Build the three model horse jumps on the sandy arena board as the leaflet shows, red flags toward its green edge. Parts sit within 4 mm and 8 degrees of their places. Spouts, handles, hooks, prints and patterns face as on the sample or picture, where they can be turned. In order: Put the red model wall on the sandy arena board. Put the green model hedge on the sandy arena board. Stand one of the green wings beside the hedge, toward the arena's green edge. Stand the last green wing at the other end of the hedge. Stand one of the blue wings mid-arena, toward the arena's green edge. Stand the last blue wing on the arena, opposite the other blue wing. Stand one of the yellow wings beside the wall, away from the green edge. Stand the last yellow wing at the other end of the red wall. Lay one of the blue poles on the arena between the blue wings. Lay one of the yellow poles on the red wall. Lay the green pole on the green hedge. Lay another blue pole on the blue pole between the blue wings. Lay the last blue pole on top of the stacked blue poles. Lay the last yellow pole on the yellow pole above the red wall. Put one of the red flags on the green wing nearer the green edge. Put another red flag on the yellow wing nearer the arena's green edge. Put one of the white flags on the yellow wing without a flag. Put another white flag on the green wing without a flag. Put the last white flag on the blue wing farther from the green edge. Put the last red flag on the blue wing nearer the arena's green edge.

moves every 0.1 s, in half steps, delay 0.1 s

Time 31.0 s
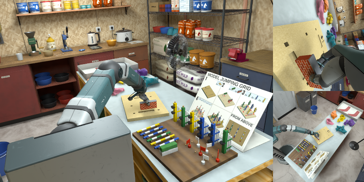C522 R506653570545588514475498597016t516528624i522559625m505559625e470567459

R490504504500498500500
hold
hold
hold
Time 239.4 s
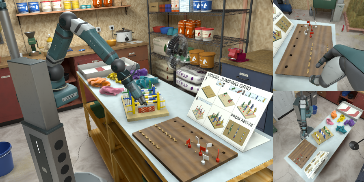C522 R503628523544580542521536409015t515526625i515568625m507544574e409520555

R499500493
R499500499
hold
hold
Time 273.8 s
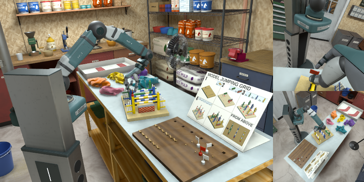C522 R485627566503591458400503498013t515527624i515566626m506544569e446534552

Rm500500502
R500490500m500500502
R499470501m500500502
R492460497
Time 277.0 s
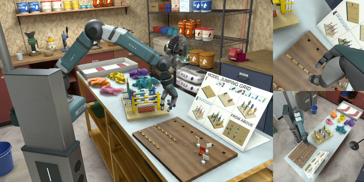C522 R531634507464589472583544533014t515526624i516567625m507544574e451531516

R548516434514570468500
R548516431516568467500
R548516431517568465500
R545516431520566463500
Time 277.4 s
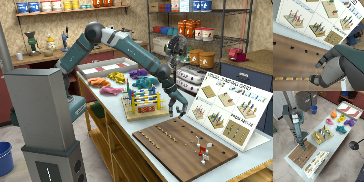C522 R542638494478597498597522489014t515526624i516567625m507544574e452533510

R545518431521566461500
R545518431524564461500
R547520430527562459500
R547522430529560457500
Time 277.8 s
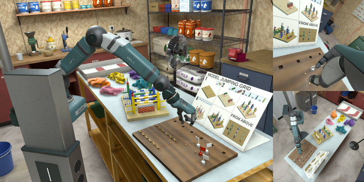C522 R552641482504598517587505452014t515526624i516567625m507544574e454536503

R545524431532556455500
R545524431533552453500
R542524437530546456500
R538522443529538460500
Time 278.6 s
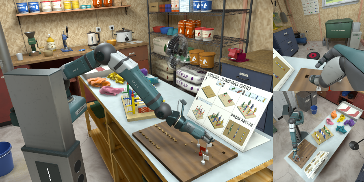C522 R571648459568567530540500408014t515526624i516567625m507544574e463554492

hold
hold
R500522511500498500500
R502542523499496499500
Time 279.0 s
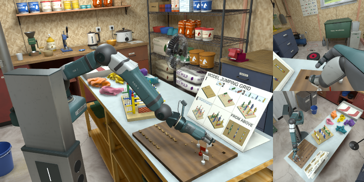C522 R572648458571564529538500408014t515526624i516567625m507544574e463555492

R502552520
R501544510
R499528501
hold
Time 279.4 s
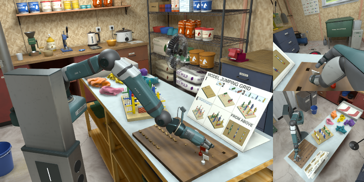C522 R572658461570564530540500408014t515526624i516567625m507544574e466561492

hold
Rt500505500i500496500
hold
Rt500505500i500495500
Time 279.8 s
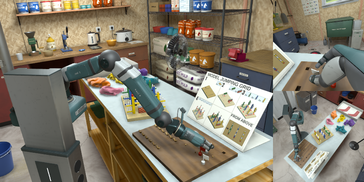C522 R572659461570564530540499408013t515527624i516566625m507544574e467562492

Rt500504500i500495500
Rt500504500i500495500
Rt500504500i501495500
Rt500504500i501495500
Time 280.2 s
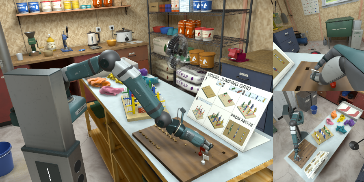C522 R572659461570564530540499408004t515533624i516560626m507544574e467562492

Rt500504500i501495500
Rt499505500i500495500
Rt499505500i500495500
Rt500505500
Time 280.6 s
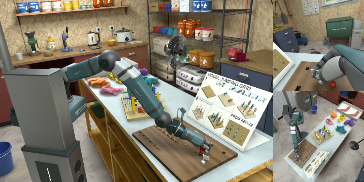C522 R572659461570564530540499408000t515538625i516554626m507544574e467562492

Rt500502499
Rt501506497i501493497m500500498
Rt501507497i502491497m500500497
Rm500500497
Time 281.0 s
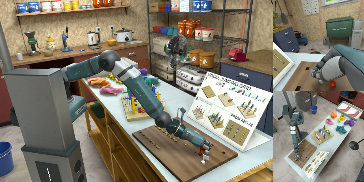C522 R572659461570564530540500408000t515539624i517552626m507544573e467562492

R499496501t501509497i501492497m500500497
R499480501m500500497
R500458503m500500497
R498436504
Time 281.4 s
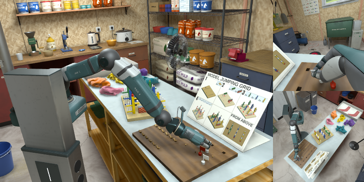C522 R572657461570564530540500408000t515540624i517552625m507544570e466561492

R497418508t501508498m500500497
R495398513500498500500
R492388521
R483394546501494501500m500500497
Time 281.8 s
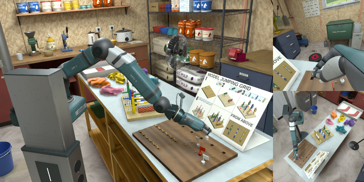C522 R571637463570564531541499409000t515540624i517552625m507544566e461549495

R472414572501490501500
R462450598500488500500
R459480612501486499500m500501498
R456496620503484500500
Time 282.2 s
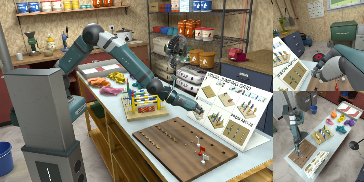C522 R565623476569564535546500411000t515540624i517552625m507544564e451534502

R455500623501482501500
R455502623501482501500
R455502623503482500500
R455502623503480500500
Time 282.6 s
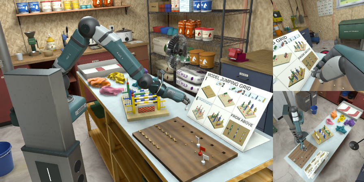C522 R554622503563564545557501418000t515540624i517552625m507545562e445526511

R455500623501480501500
R455500623501478501500
R455502623503478500500
R455502623503478500500
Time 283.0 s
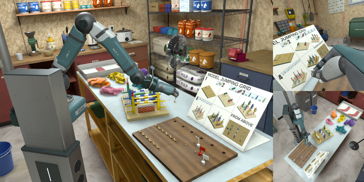C522 R544622528556563554568502427000t515540624i517552625m507545562e440522519

R454500624501476501500
R454500624501476501500
R455500623503476500500
R457500616503476500500
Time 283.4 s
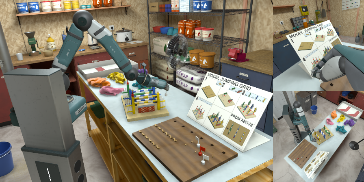C522 R536622550547563562578503438000t515540624i517552625m507545562e436520526

R460500607501478501500
R468500589501482501500
R475500567501486501500
R486500538
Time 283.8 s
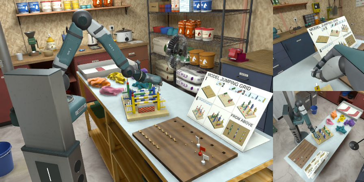C522 R527622571537563569587504450000t515540624i517552625m507545562e433519533

hold
hold
hold
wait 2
R501508501504502499500
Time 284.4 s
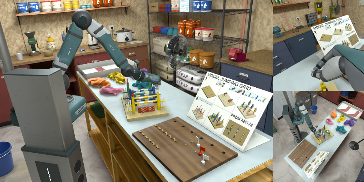C522 R525622576534562570588504453000t515540624i517552625m507545562e433519534

R501516501507502499500
R500520500
R500516500
R500514500500500500500
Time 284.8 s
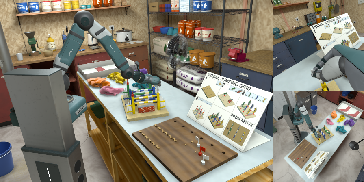C522 R526625576536560571588505452000t515540624i517552625m507545562e435520535

R500514500
R500510500
hold
hold
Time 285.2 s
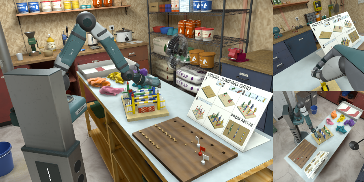C522 R525627576536560571588505452000t515540624i517552625m507545562e437522536

hold
hold
Rt502509497
hold
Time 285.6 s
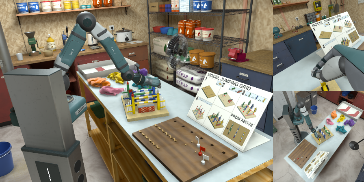C522 R525628576536560571588505452000t515540624i517552625m507545562e437522536

hold
Rt501504499i501496499
Rt500501500i500499500
Rt500498500i500502500
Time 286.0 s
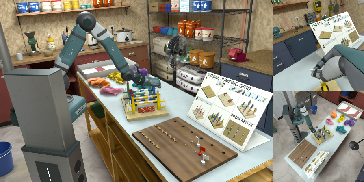C522 R525628576536560571588505452000t515540624i516553626m507545562e437522536

Rt500496500i500503500
Rt500491500i499509499m500500502
Rt500491500i498510499m500499505
Rt500495500i499507500m500497506
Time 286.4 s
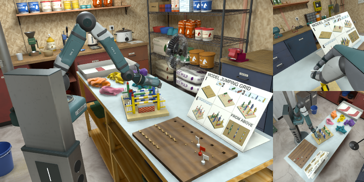C522 R525628576536560571588505452002t515534625i516558625m507545563e437522536

Rm500500505
R500492500t501497500i500504500m500500503
R500474500494496500500t500497500m500500502
R499466501483490496500t500497500m500500502
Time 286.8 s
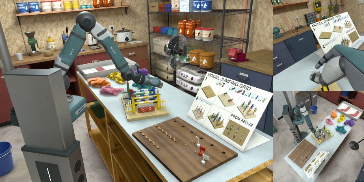C522 R525626576536561571588505452009t515530624i515564625m507544569e437522536

R494476503468480494500m499500502
R494488505455470493500m499500502
R494494508445462491500m500500502
R491496508441458492500m500500502
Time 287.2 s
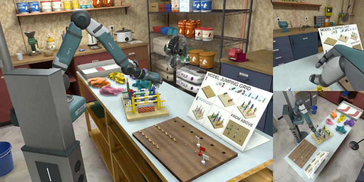C522 R525622576529573562593493464012t515528624i515566625m506544571e431518534

R491496508440454490500m500500502
R491496508440452490500m500500502
R490498509442450491500
R490500509445450491500
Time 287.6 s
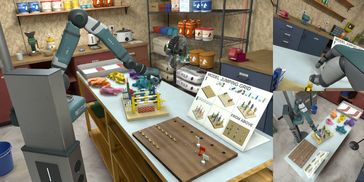C522 R522622577519594529597478508012t515528624i515567625m506543574e428517534

R490500509445448491500
R490500509448448491500
R488500508452452490500
R490504507461458493500
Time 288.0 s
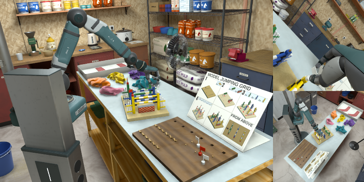C522 R520623577521598498585483551012t515528624i515567625m506543574e427516535

R491512505470468495500
R496524504482480498500
R499536501493492498500
R506534500
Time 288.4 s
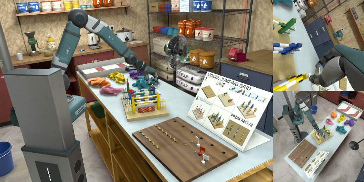C522 R519625577526595485572491569012t515528624i515567625m506543574e428517536

R516520499
R521506497500502500500
R521500494500502500500
R514500495500502500500
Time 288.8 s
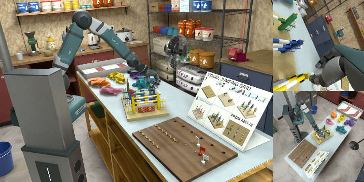C522 R522630577527595484572491569012t515528624i515567625m506543574e432519538

R504500502
R501498501
R507498493500502500500
R512500486500504500500
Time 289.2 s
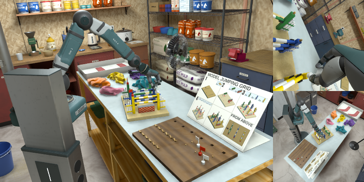C522 R524630577527595484573491568012t515528624i515567625m506543574e433520538

R511502482500504500500
R508500488
R504498499
R503498503
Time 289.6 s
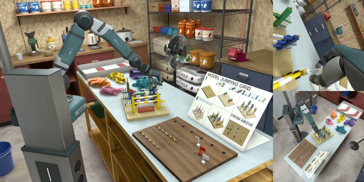C522 R525630574526595483574491566012t515528624i515567625m506543574e434520537

R503500492500502500500
R501500480500504500500
R497500479500504500500
R498500486
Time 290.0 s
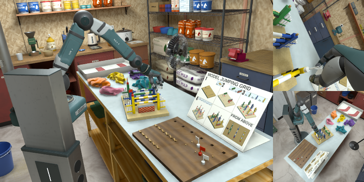C522 R526630572526595483575491565012t515528624i515567625m506543574e434520537

R503500497
R504500499
R496500490500502500500
R489500483
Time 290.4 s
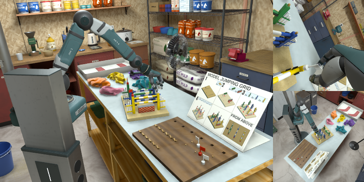C522 R526630571526595483576492565012t515528624i515567625m506543574e434520536

R485500484500502500500
R488500490
hold
R500494500
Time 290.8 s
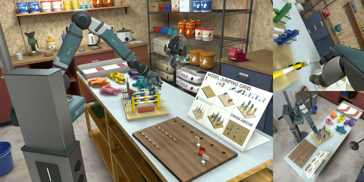C522 R523630568525595482577491564012t515528624i515567625m506543574e432519535

R507486505
R510472505
R506458503
R501458501
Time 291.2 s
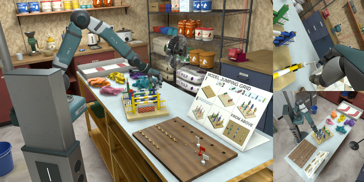C522 R525627568525595482577491564012t515528624i515567625m506543574e431518534

R501474501
hold
hold
hold
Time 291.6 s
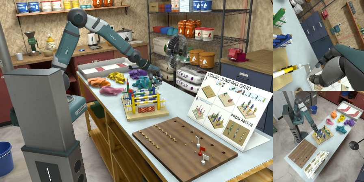C522 R525621569525595482577491564012t515528624i515567625m506543574e428516533

R508508476499502499500
R519516450496506498500
R531526422494510497500
R539530404493512495500
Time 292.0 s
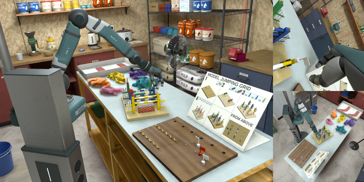C522 R528623562526595480578492562012t515528624i515567625m506543574e429517532

R544534394490512495500
R544536389489512497500
R546536384492514497500
R547534383492514497500
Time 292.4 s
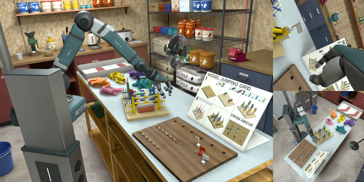C522 R537631540526592471583493555012t515528624i515567625m506543574e437521528

R546534384489512497500
R546536384489510497500
R544536386489510497500
R546536384490510498500
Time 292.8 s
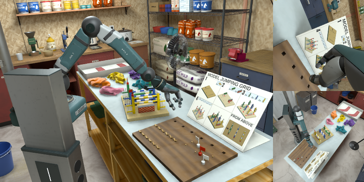C522 R545637519525590464587495548012t515528624i515567625m506543574e447527521

R547534386490510498500
R546534387490508498500
R543534393490508498500
R538532400490506498500
